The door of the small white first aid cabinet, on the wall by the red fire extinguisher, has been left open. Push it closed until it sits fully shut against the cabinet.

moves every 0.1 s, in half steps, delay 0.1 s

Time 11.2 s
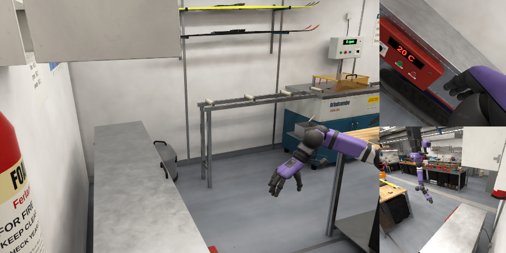C520 R593663494499600500405499470093t515490622i521603619m504605623r487605619l472601598e683628486

hold
R489492495501500502500
R470478489502500507500
R449460480503500513500
R437446472504500517500
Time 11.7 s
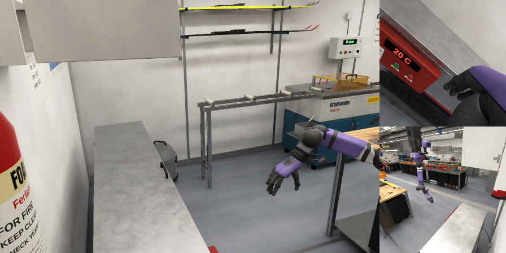C520 R587659492494600502405495470093t515490622i521603619m504605623r487605619l472601598e681627486

R430438465506500520500
R431434461505500522500
R437432456503500521500
R443430453501500521500
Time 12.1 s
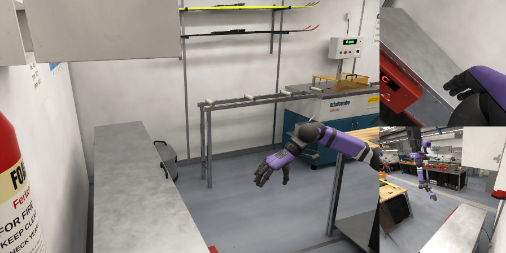C520 R571644483479598505407482469093t515490622i521603619m504605623r487605619l472602598e676626484

R448428452499500520500
R451428449499500520500
R455426446497500520500
R463426442497500520500
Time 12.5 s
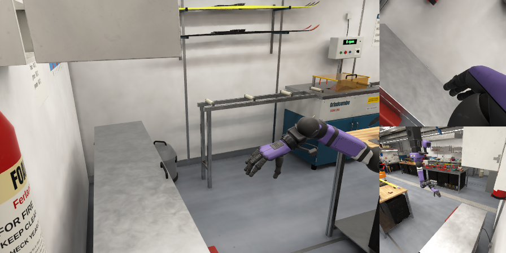C520 R560628472465594504410468470093t515490622i521603619m504605623r487605619l472602598e671625481

R466424443495500519500
R471424440493498519500
R478422439493500519500
R482422436491500519500
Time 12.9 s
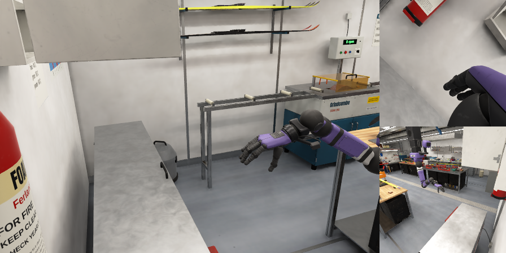C520 R553611459452588500416454471093t515490622i521603619m504605623r487605619l472602598e667624476

R489422434490498518500
R495422435490498516500
R502424433488500516500
R506424432486500515500
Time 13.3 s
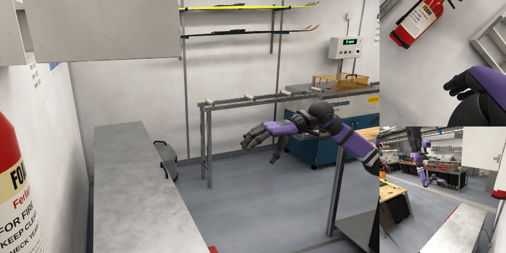C520 R551593444442581493422442475093t515490622i521603619m504605623r487605619l472602598e663622470

R514428431485498513500
R519430430483496510500
R516448448487498509500
R508478477
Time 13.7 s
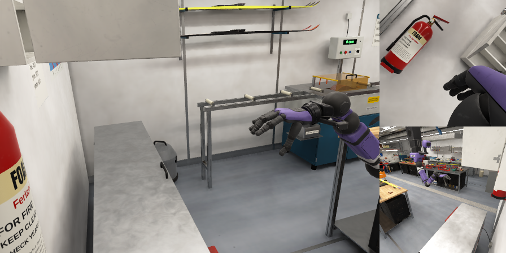C520 R555579430435575483428433480093t515490622i521603619m504605623r487605619l472602598e661621462

R501496496498500500500
hold
hold
hold
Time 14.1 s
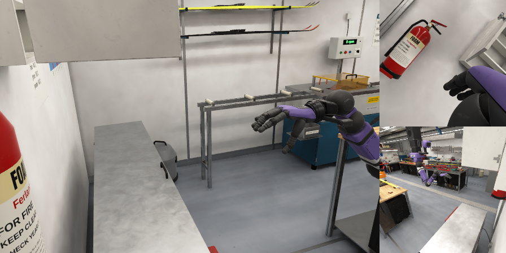C520 R555578429436575483428433481093t515490622i521603619m504605623r487605619l472602598e661620462

B503500500
B510500500
B520500500
B531500500
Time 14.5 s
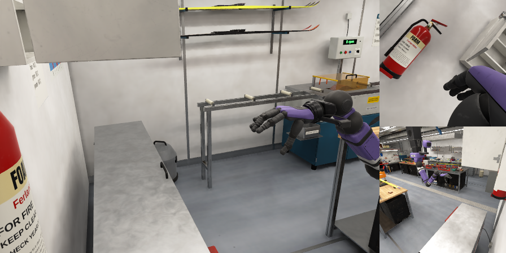C520 R551579428436575483428433481093t515490622i521603619m504605623r487605619l472602598e657621460

B540500500
R498500500 B548500500
B555499500
B560499501
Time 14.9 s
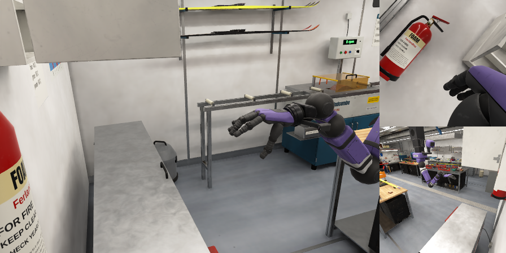C520 R532579422436575483428433481093t515490622i521603619m504605623r487605619l472602598e637621454

B564500501
B567500500
B568500500
B567500500
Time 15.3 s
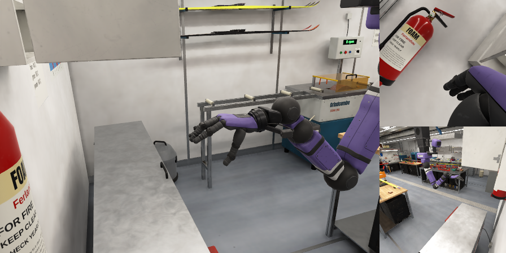C520 R504579413436574483428433481093t515490622i521603619m504605623r487605619l472602598e610621445

B565499500
B561499500
B556500501
B550500501
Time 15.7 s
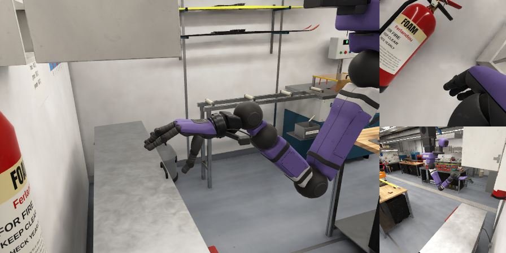C520 R478579405436575482428433481093t515490622i521603619m504605623r487605619l472602598e584621437

B542500500
B533500500
B524500500
B514500500
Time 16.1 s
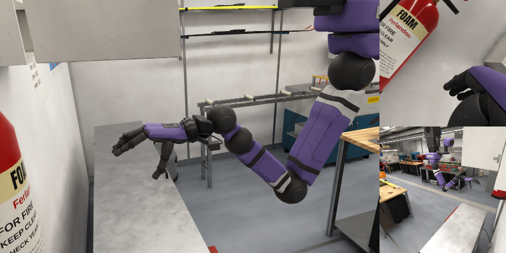C520 R463578400436575482428433481093t515490622i521603619m504605623r487605619l472602598e569621433

hold
hold
hold
hold
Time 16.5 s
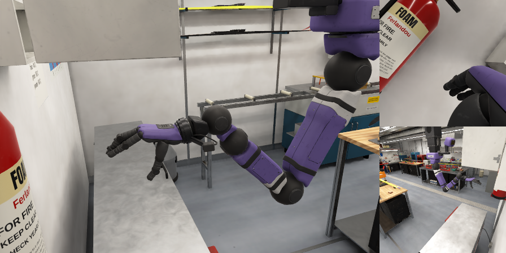C520 R462579400436575482428433481093t515490622i521603619m504605623r487605619l472602598e568621432

hold
R494478490500500508500
R488452483498500518500
R481424475497502528500
R479408474498506534500
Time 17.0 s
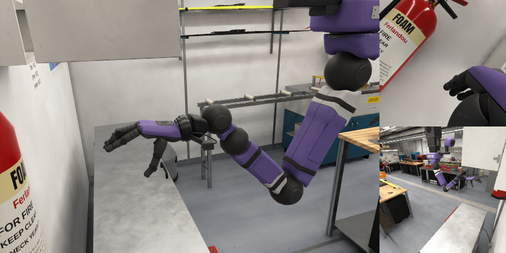C520 R460571397429568482434427482093t515490622i521603619m504605623r487605619l472602598e566619429

R483398475497510536500
R489398485495512536500
R494402492496516534500
R498406501496522532500
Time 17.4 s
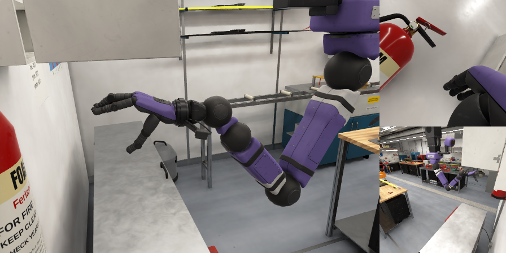C520 R457549393413547487455412488093t515490622i521603619m504605623r487605619l472602598e560614420

R503412511497526528500
R507418522498530524500
R510426533497532522500
R514436545496534517500
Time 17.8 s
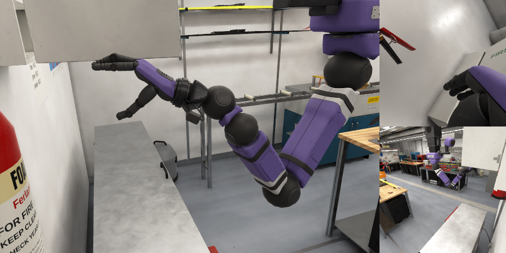C520 R457529397404528505472404497093t515490622i521603619m504605623r487605619l472602598e556607411

R517446558497536512500
R517454566499534506500
R512466571498528501500
R507478574498522501500
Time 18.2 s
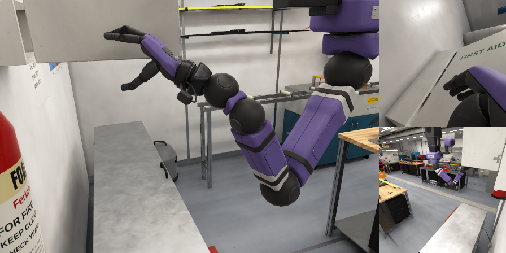C520 R461518411406521528479402505093t515490622i521603619m504605623r487605619l472602598e552601406

R506488578500512500500
R506496586500504498500
R500498601499502498500
R491500607497502495500
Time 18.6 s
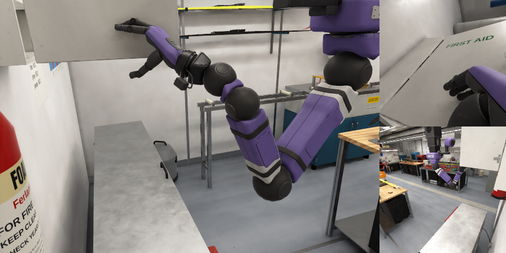C520 R462516429409522535479402508093t515490622i521603619m504605623r488605619l472602598e548602414

R480498608497502495500
R468498607497500495500
R456500605497500495500
R447500600497500495500
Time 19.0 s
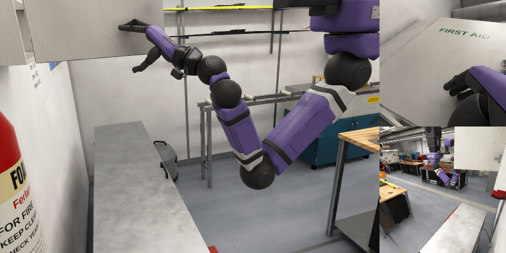C520 R457515453410526536476403510093t515490622i521603619m504605623r488606619l472602598e541601431

R439498592498500493500
R430498586498496493500
R421498580497492495500
R414500574497488495500
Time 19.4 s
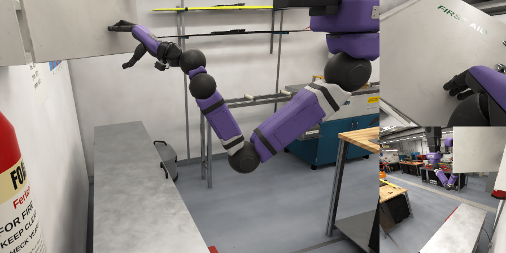C520 R443515473411531534471405511093t515490622i521603619m504605623r488606619l472602598e536596448

R408498564497486495500
R402498554499486496500
R399498541499486496500
R402498530499486496500
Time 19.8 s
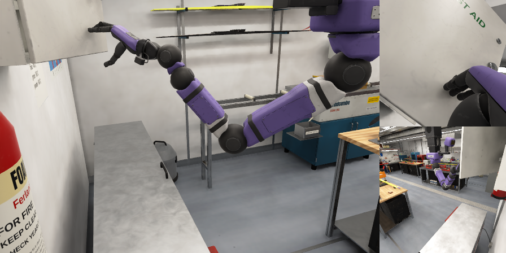C520 R422515486410535525466406509093t515490622i521603619m504605623r488606619l472602598e530585463

R409498519499488496500
R418498509499490496500
R428496501499492498500
R439496497500492498500
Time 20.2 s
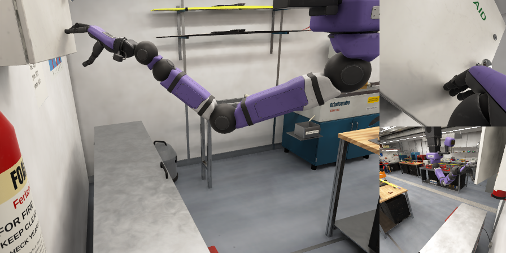C520 R403515490410539517461408507093t515490622i521603619m504605623r488606619l472602598e524570467

R452498494500494498500
R462498495500496498500
R468498494500496500500
R475498494
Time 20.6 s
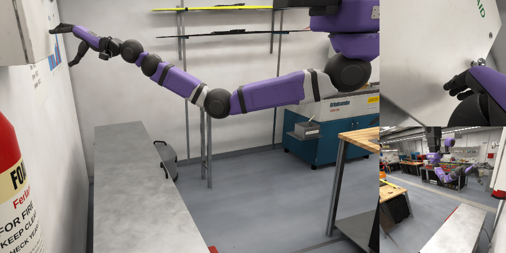C520 R393514490410540514460409506093t515490622i520603619m504605623r488606619l472602598e521560468

R479504493
Ri503503499
Ri503504499
R485506492500498492500i504504499
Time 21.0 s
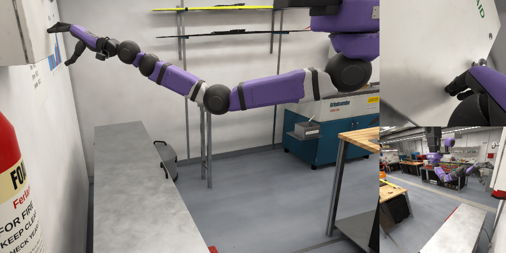C520 R392514490408537513463407506093t515490622i517601619m504605623r488606619l472602598e520559468

Ri505504499
Ri506504499
R489504493i507505499
R509508496501500488500
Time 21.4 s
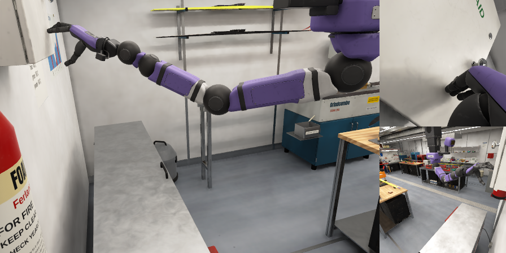C520 R392514490408538513463407506093t515490622i517602619m504605623r488606619l472602598e521560468

R536514496499502485500i508504499
R568524500500504484500i507501500
R589536505498506483500i500498501
R593550506497506485500i497498501
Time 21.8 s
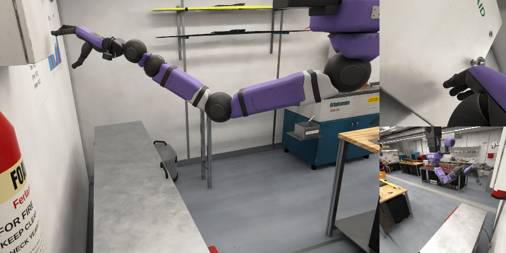C520 R402518490412546514455411508093t515490622i526606618m504605623r488606619l472602598e525573468

R590560503497506485500i496498501
R582568499497506485500
R573566497499506485500
R544544498
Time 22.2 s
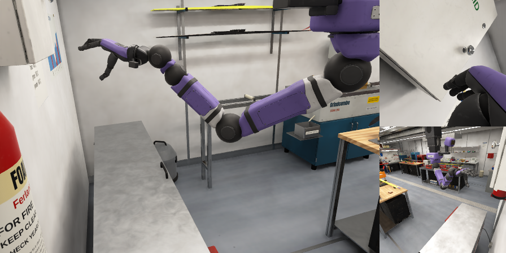C520 R421532491418555517446417512093t515490622i522604619m504605623r488606619l472602598e534589467

R515516499499502498500
hold
hold
hold
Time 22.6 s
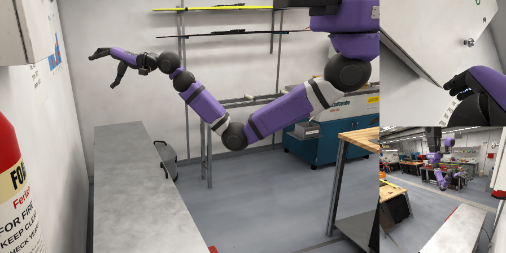C520 R425536490420557518444418513093t515490622i522604619m504605623r488606619l472602598e535591467

hold
hold
hold
hold
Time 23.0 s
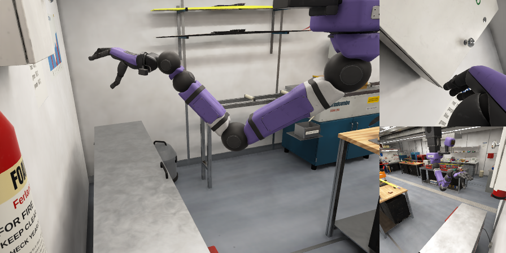C520 R425536490420557518444418513093t515490622i522604619m504605623r488606619l472602598e535591467

hold
hold
hold
hold
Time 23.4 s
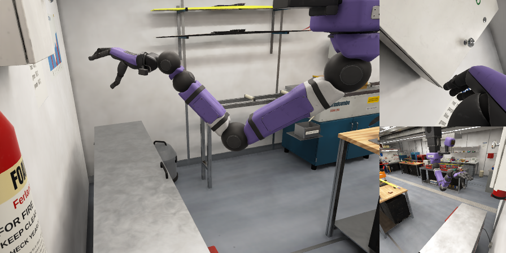C520 R425536490420557518444418513093t515490622i522604619m504605623r488606619l472602598e535591467

done
